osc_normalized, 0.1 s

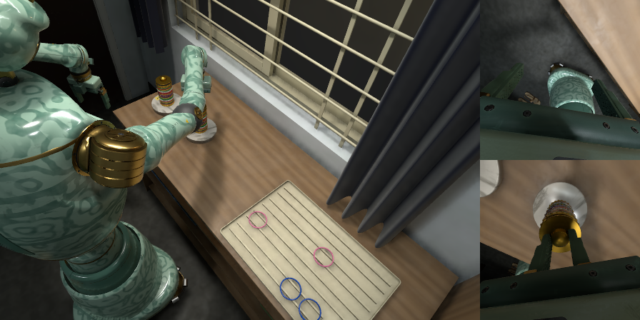R 610 -91 170, 0 0 -100, 38 -92 0, 27. L 423 280 165, 1 0 -100, 17 -98 0, 110. Base. Camera -182 -610 980, 58 23 -78, 42 -90 5

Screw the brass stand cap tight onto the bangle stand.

[0.000, 0.000, 0.000, 0.001, 0.001, -0.316, 0.61, 0.000, 0.000, 0.000, 0.000, 0.000, 0.000, -1.00, 0.000, 0.000, 0.000]
